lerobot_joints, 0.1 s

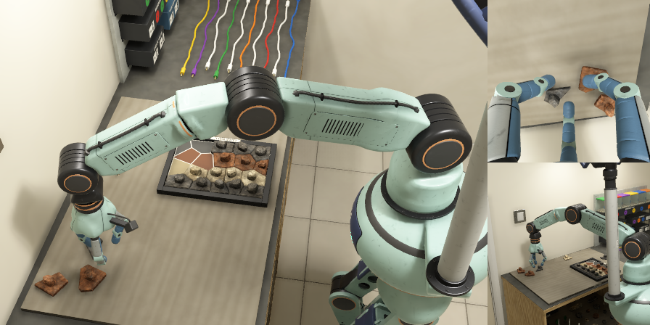R joints -17 62 51 -2 63 -30, 640 203 84, -1 -1 -100, 66 75 -1, 44, tips 0 -30 146, 26 15 146, -26 15 146. Torso joints 315. Base. Camera 222 876 1145, 11 -67 -73, -99 -17 1
{"j1.pos": -17.5, "j2.pos": 61.9, "j3.pos": 50.8, "j4.pos": -1.7, "j5.pos": 63.4, "j6.pos": -30.2, "grip.pos": 31, "thumb_x.pos": 0.0, "thumb_y.pos": -29.9, "thumb_z.pos": 146.1, "index_x.pos": 26.1, "index_y.pos": 15.4, "index_z.pos": 146.2, "middle_x.pos": -26.2, "middle_y.pos": 15.2, "middle_z.pos": 146.3, "t1.pos": 314.8, "forward.pos": 0.0, "left.pos": 0.0, "turn_left.pos": 0.0}

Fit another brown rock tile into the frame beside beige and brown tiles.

{"j1.pos": -19.9, "j2.pos": 69.3, "j3.pos": 35.8, "j4.pos": -2.0, "j5.pos": 70.6, "j6.pos": -30.9, "grip.pos": 31, "thumb_x.pos": 0.0, "thumb_y.pos": -30.4, "thumb_z.pos": 146.1, "index_x.pos": 26.5, "index_y.pos": 15.3, "index_z.pos": 146.2, "middle_x.pos": -26.0, "middle_y.pos": 15.2, "middle_z.pos": 146.3, "t1.pos": 314.8, "forward.pos": -0.1, "left.pos": 0.1, "turn_left.pos": 0.0}
